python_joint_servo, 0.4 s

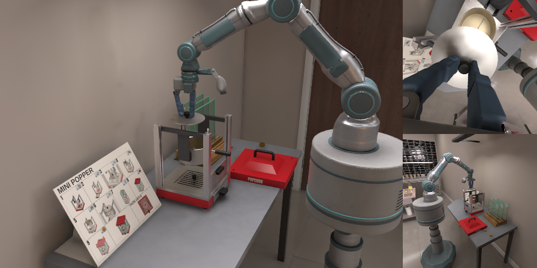R joints -23 38 86 1 57 -100, 598 242 391, 0 1 -100, -85 -53 0, 22. Torso joints 310. Base. Camera -417 1404 959, 59 -71 -39, -77 -64 0
arm.servo_j([-0.400, 0.655, 1.496, 0.011, 0.987, -1.739])
arm.gripper.move(0.022)
torso.move(0.310)
base.move(0.000, 0.000, 0.000)

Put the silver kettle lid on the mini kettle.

arm.servo_j([-0.293, 0.707, 1.533, -0.005, 0.899, -1.624])
arm.gripper.move(0.000)
